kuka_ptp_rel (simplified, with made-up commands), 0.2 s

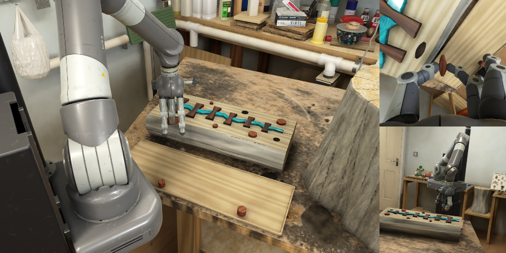R joints -78 37 -41 106 13 60 122, 422 367 156, -2 -5 -100, -41 -91 6, 14, tips 0 -19 176, 30 100 174, 0 18 178, -30 99 174. Torso joints 843. Base. Camera -34 -510 794, 43 70 -57, 85 -52 0

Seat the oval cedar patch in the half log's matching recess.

PTP_REL {A1 -0.53, A2 3.94, A3 -4.16, A4 -6.55, A5 1.58, A6 7.52, A7 9.39}
GRIP(0.0)
SET_index({index_x 0.0, index_y -1.2, index_z 0.1})
SET_ring({ring_x 0.0, ring_y -2.4, ring_z 1.0})
